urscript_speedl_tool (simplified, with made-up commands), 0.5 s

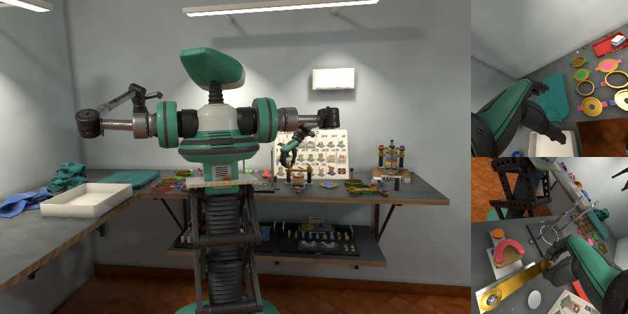R 275 413 1886, -1 100 1, -92 0 -39, 17, tips 15 33 123, 24 65 125, 6 64 125, -10 41 57, -22 41 52. L -464 188 1811, -1 100 -1, 16 0 -99, 96, tips 15 12 123, 21 -106 124, 4 -106 125, -13 -107 122, -28 -104 102. Base. Camera 523, -1 19 98, 100 3 0

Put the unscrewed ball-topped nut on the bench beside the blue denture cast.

right: speedl(in_tool([-0.003, 0.003, -0.001, -0.01, 0.00, -1.81]), a=5)
right: rq_move(250)
right: set_thumb([0.000, 0.000, 0.000])
right: set_index([0.000, 0.000, 0.000])
right: set_middle([0.000, 0.000, 0.000])
right: set_ring([-0.001, 0.002, -0.002])
right: set_little([-0.001, 0.002, 0.000])
left: speedl(in_tool([0.000, 0.000, 0.000, 0.00, 0.00, 0.00]), a=5)
left: rq_move(0)
left: set_thumb([0.000, 0.000, 0.000])
left: set_index([0.000, 0.000, 0.000])
left: set_middle([0.000, 0.000, 0.000])
left: set_ring([0.000, 0.000, 0.000])
left: set_little([0.000, 0.000, 0.000])
set_base([0.000, 0.000, 0.000])
